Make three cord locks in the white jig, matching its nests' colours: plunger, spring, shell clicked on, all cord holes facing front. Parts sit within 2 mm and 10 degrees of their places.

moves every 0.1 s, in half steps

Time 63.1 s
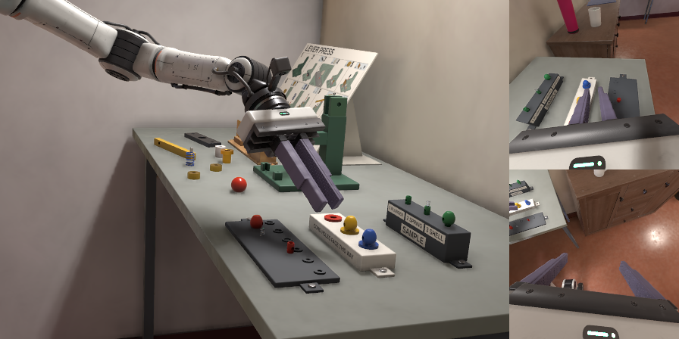C514 R443506359543590496482504402128e350460325 L531566465545560434417502445020e440522554

L474506481502538502500
L472508481502538502500
L472508481502536502500
L474510481502536502500
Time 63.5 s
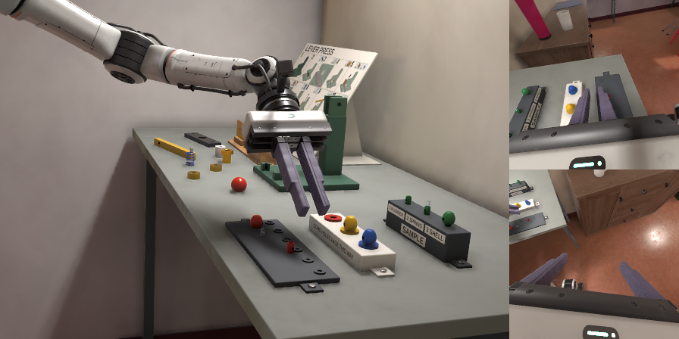C514 R443506359543590496482504402128e350460325 L525567461524561425405501470020e444523549

L474512483502538502500
L474514483502536502500
L476516484502532500500
L481516486502526500500
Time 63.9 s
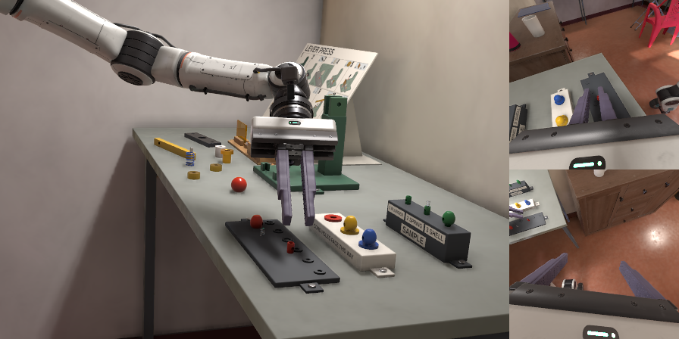C514 R443506359543590496482504402128e350460325 L519570457503562422400500497020e449522540

L488516490502518502500
L494514493502510502500
hold
hold
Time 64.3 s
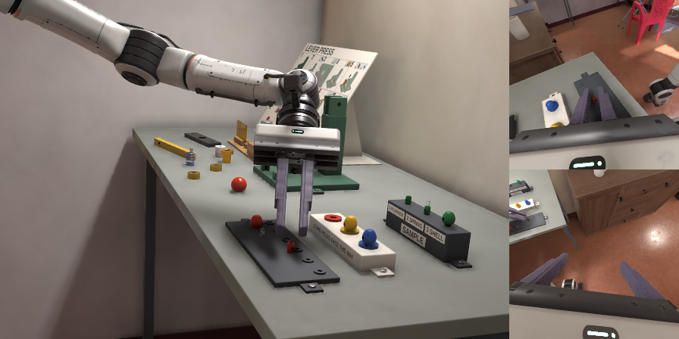C514 R443506359543590496482504402128e350460325 L517573455495563422400500506020e451522535

hold
hold
L500508500
L500514498
L499516496
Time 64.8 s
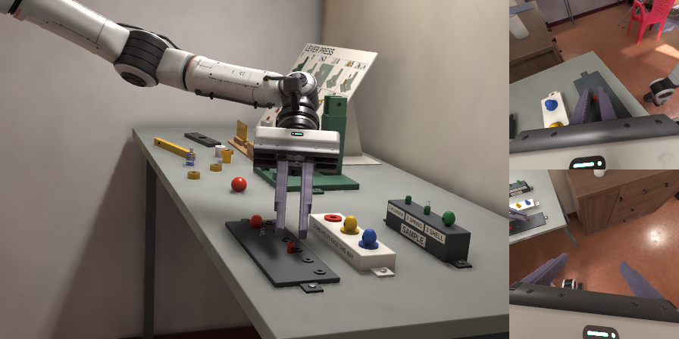C514 R443506359543590496482504402128e350460325 L518574455495563422400500506020e451522534

L502514498
L502510498
L500506498
hold
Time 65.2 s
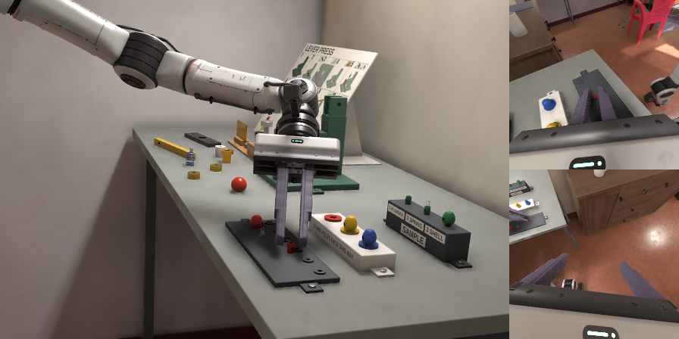C514 R443506359543590496482504402128e350460325 L518576455495563422400500506020e451523533

hold
L500500500500500500488
hold
hold
hold
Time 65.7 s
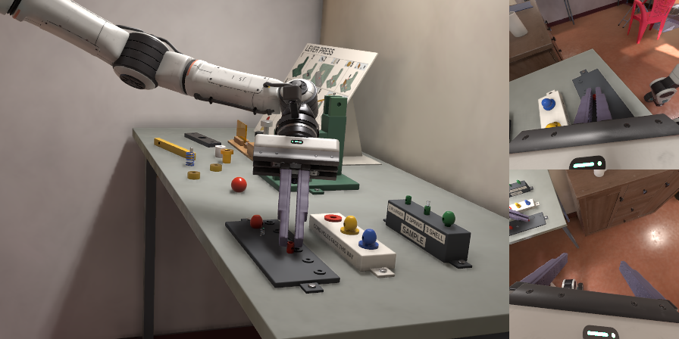C514 R443506359543590496482504402128e350460325 L518577455495563422400500506009e451523533

hold
hold
L503488504500496500497
L506476509500490500505
L511472516500482498500
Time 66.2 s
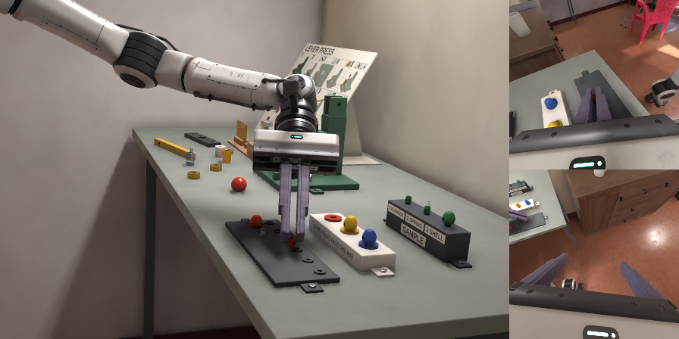C514 R443506359543590496482504402128e350460325 L518574455498563422400500502009e450522536

L517474523500472500500
L520480528500466500500
L520484528498466500500
L520488528498466500500
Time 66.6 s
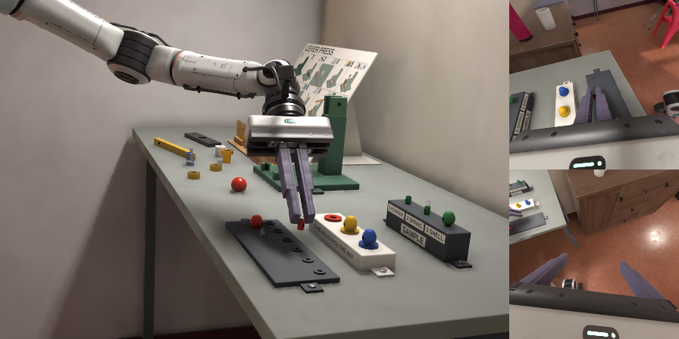C514 R443506359543590496482504402128e350460325 L522569461516563424402500479009e445522547

L521490530500466500500
L521494530500466500500
L521494530500464500500
L520494528500464500500
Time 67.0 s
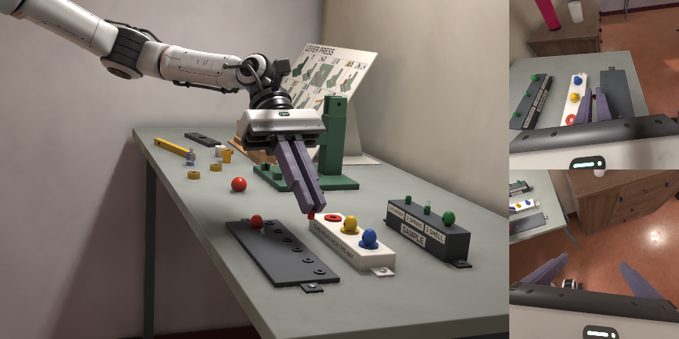C514 R443506359543590496482504402128e350460325 L527568468536563431411500453009e440521555

L520496528500466500500
L523498530500466500500
L521500530500464500500
L521500530500464500500
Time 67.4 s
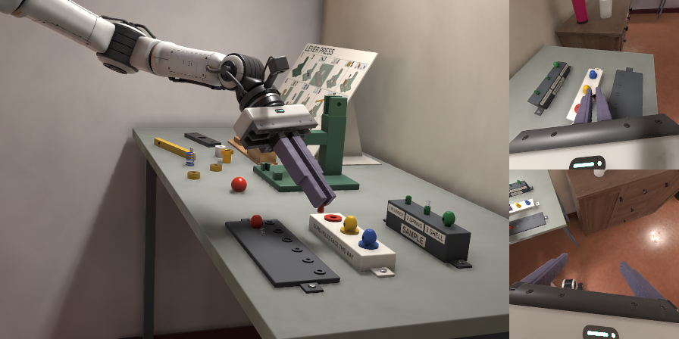C514 R443506359543590496482504402128e350460325 L531567475553563444427501432009e437519559

L520502528498464500500
L521504530498464500500
L519506531500466500500
L518508527500468500500
